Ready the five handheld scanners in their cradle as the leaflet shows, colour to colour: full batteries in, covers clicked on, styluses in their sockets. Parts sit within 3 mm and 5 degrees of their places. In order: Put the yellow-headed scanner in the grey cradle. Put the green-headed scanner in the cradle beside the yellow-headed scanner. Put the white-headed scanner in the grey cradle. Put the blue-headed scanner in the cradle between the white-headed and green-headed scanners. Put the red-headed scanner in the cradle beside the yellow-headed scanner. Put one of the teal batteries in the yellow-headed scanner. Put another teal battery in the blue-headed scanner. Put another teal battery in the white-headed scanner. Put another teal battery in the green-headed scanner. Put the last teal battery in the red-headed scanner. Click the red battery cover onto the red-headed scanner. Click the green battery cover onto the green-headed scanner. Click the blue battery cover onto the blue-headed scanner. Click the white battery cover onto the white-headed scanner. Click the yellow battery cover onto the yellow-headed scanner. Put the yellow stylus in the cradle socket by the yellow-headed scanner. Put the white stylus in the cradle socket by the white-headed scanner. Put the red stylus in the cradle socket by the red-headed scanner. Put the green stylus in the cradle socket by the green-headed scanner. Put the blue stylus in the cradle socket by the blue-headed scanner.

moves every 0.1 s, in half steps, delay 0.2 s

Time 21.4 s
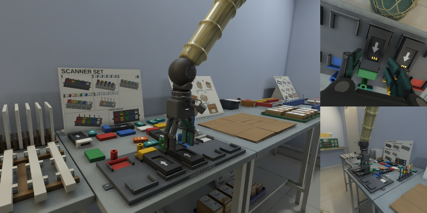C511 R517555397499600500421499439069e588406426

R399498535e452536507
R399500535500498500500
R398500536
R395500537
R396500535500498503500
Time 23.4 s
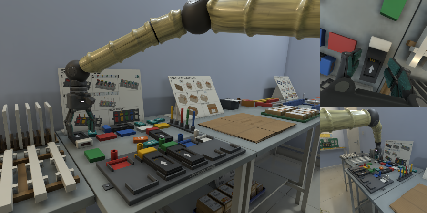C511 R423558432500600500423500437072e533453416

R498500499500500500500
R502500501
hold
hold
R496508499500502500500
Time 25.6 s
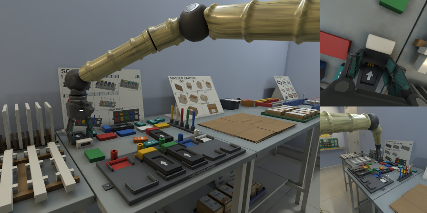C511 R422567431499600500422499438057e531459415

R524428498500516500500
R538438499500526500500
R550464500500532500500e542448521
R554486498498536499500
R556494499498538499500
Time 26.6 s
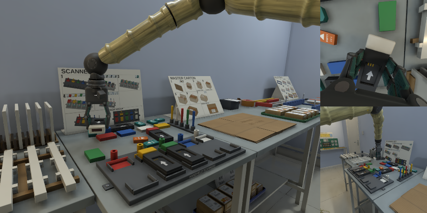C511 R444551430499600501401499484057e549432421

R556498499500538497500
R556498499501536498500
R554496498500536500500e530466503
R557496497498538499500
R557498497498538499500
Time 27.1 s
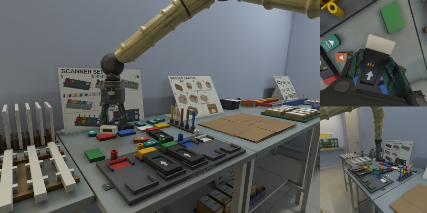C511 R458551430499600500401499516057e555423421

R554498498500536500500
R554498498501536498500
R556498499501536498500
R556498499498536499500
R556498499498538499500
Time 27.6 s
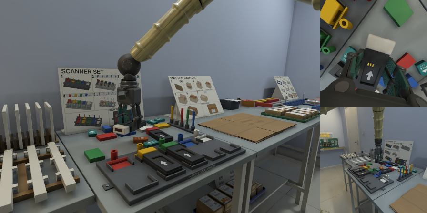C511 R475551430499600500415499553057e564411419

R554498498501538498500
R555498496501536498500
R555496496498536499500
R556496499498536499500
R557498500500538500500
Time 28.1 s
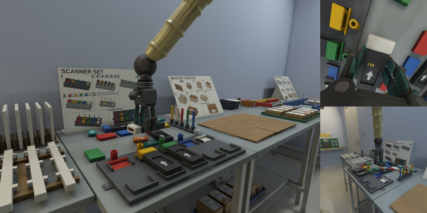C511 R489552429499600500437499578057e567404416

R556498499501538498500e515472484
R555498496500536497500
R555498496500536500500
R557500497500536500500
R554498498500538497500
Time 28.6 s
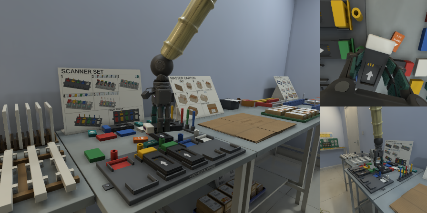C511 R506552429499600500472500596057e573394411

R554498498500538497500
R556498499500536500500
R557498497500536500500
R556498499501536498500
R554498498500538497500
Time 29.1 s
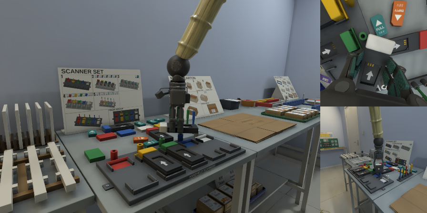C511 R520552428499600500504500600057e575389407

R555498496500538497500
R556498499500536500500
R557498497500536500500
R556498499500538500500
R554498498501538498500
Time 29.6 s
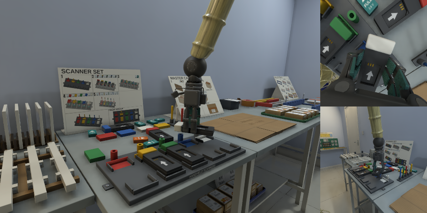C511 R537552428499600500543501590057e578384402

R555498496500536497500
R554502498498536499500
R551508498500534500500
R541518498501526498500
R524528498500516497500
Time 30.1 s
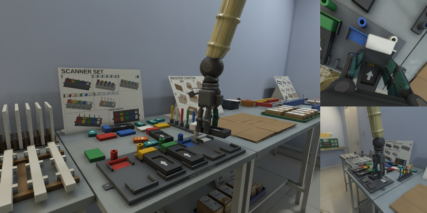C511 R552552427499600500572501569057e582381401

R510526500500508500500
R504512501500504500500
hold
hold
hold
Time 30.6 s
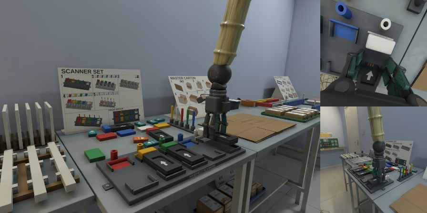C511 R557558427500600500580501561057e580385404

hold
hold
hold
hold
R500506497
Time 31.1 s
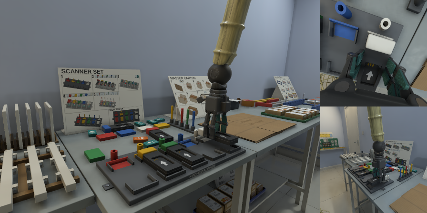C511 R557558427500600500579500561057e580384404

R500514497
R500516497
R498516499502502501500
R500514500
R501512498500500500500
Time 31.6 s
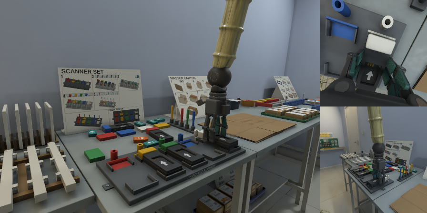C511 R557561427500600500580500561057e578387405

R500510500
R500508500
hold
hold
R500504500500500500511
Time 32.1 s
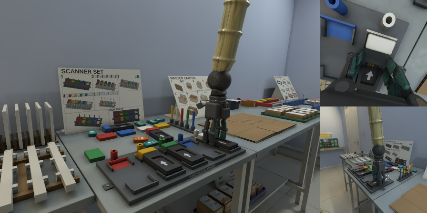C511 R557564427499600500580501560057e576389407

hold
hold
R500498497
R500486497
R498466499
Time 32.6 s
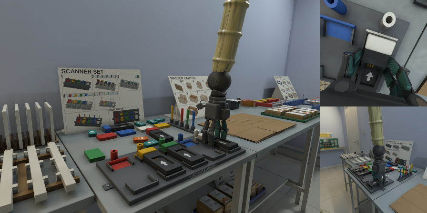C511 R557564427499600500580501560069e575390407

R489454504500496500500
R472456511500488500500
R448468523500478500493
R425482534500470500500
R413492540500466500500
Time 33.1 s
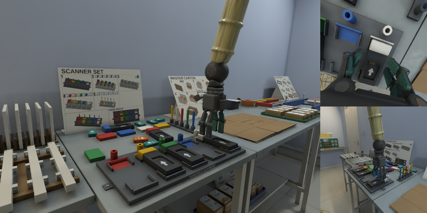C511 R553555429499600500576500565069e579384403

R410498540500464500500
R411500539500464500500
R411500539500464500500e492534531
R411500539502464501500e492538534
R410500540500464503500e486540532
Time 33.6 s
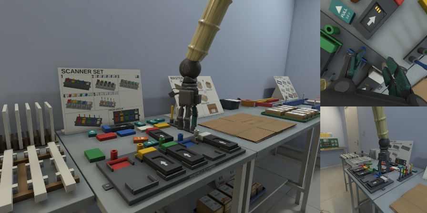C511 R529553440500600500550500587062e575389406

R411500539499464502500
R411500539502462501500
R411500539502464501500
R411500539500464503500
R410500540500464503500
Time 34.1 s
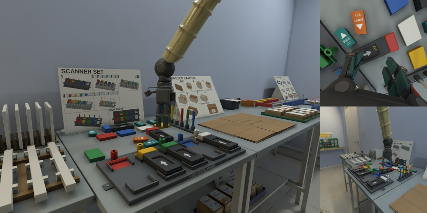C511 R502553452500600500513500599062e570403417

R410500540502464501500
R411500539502464501500
R411500539502464501500
R411502539502464501500
R410502537500462503500
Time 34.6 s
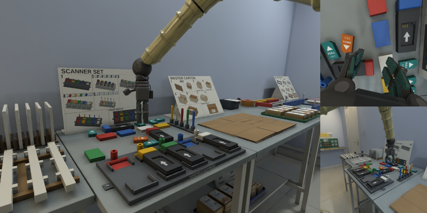C511 R480553462500600500481500598062e563416422

R412504537500464503500
R417508538502466501500
R434514528502474501500
R458524516502484501500
R482522507502492501500
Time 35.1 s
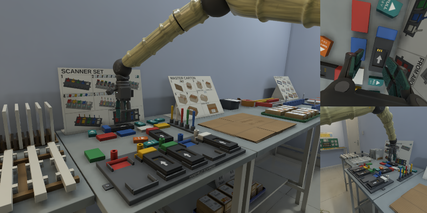C511 R455555474500600499448501586062e549441425

R494510501
hold
R498500496
hold
hold
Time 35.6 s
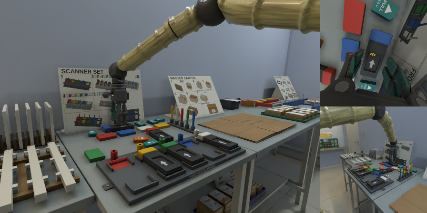C511 R452558475500600500445500584062e546445424

R502500501
hold
hold
R502508501500500500503
R502518504
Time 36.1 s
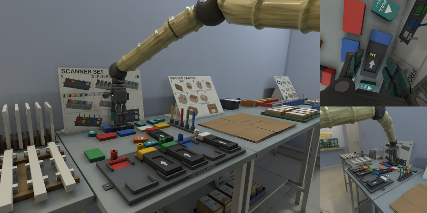C511 R452558475500600500445500584062e546445424

R502530504502502501500
R502536501
R500530500500500500500e498524506
R500518500e501518506
R500510500
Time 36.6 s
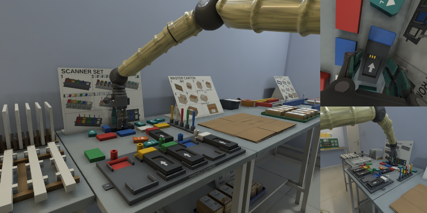C511 R452565475499600500446499584065e546450425

hold
R500498497
R501498498500500500483
hold
hold
